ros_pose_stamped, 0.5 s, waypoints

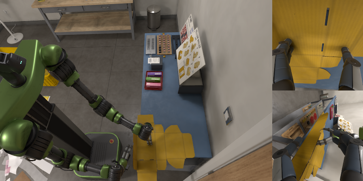R 444 -122 883, 29 87 -40, 13 38 92, 83, tips 0 -52 146, 12 49 147, -12 49 147. L 591 31 817, 13 -1 -99, 0 100 -1, 126, tips 0 76 145, 12 -76 146, -12 -75 146. Base. Camera 620 -424 2155, -10 54 -83, 100 4 -9
right_pose: {position: {x: 0.4440, y: -0.1223, z: 0.8827}, orientation: {x: 0.138, y: 0.826, z: 0.540, w: 0.088}}
right_gripper: {position: 0.0835}
right_thumb: {thumb_x: 0.0000, thumb_y: -0.0519, thumb_z: 0.1458}
right_index: {index_x: 0.0115, index_y: 0.0487, index_z: 0.1469}
right_middle: {middle_x: -0.0115, middle_y: 0.0487, middle_z: 0.1469}
left_pose: {position: {x: 0.5907, y: 0.0310, z: 0.8166}, orientation: {x: 0.000, y: 0.998, z: -0.003, w: 0.063}}
left_gripper: {position: 0.1261}
left_thumb: {thumb_x: 0.0000, thumb_y: 0.0760, thumb_z: 0.1450}
left_index: {index_x: 0.0115, index_y: -0.0758, index_z: 0.1456}
left_middle: {middle_x: -0.0115, middle_y: -0.0746, middle_z: 0.1461}
base: {forward: 0.0000, left: 0.0000, turn_left: 0.000}

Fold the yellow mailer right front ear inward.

right_pose: {position: {x: 0.4202, y: -0.1623, z: 0.8566}, orientation: {x: 0.148, y: 0.807, z: 0.563, w: 0.100}}
right_gripper: {position: 0.0829}
right_thumb: {thumb_x: 0.0000, thumb_y: -0.0504, thumb_z: 0.1457}
right_index: {index_x: 0.0115, index_y: 0.0491, index_z: 0.1469}
right_middle: {middle_x: -0.0115, middle_y: 0.0491, middle_z: 0.1469}
left_pose: {position: {x: 0.5877, y: 0.0325, z: 0.8084}, orientation: {x: 0.005, y: 0.998, z: 0.010, w: 0.062}}
left_gripper: {position: 0.1191}
left_thumb: {thumb_x: 0.0000, thumb_y: 0.0724, thumb_z: 0.1462}
left_index: {index_x: 0.0115, index_y: -0.0593, index_z: 0.1516}
left_middle: {middle_x: -0.0115, middle_y: -0.0740, middle_z: 0.1465}
base: {forward: -0.0001, left: 0.0001, turn_left: 0.000}
